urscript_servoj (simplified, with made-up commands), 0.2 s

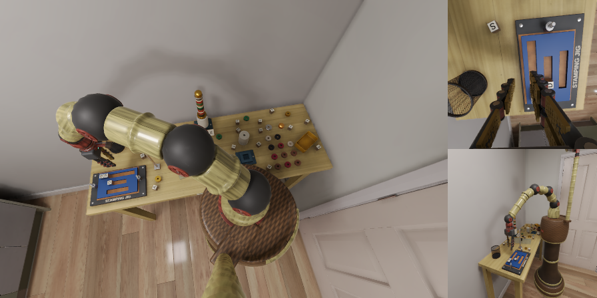R joints -17 44 33 58 1 44 -30, 706 215 150, -1 1 -100, -72 69 1, 29. Torso joints 545. Camera 19 147 1068, 26 -34 -90, -79 -62 1
servoj([-0.3014, 0.7733, 0.5750, 1.0165, 0.0161, 0.7758, -0.5189])
rq_move(200)
set_torso([0.545])

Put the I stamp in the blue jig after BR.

servoj([-0.2362, 0.6699, 0.6243, 1.1196, 0.0106, 0.7343, -0.5366])
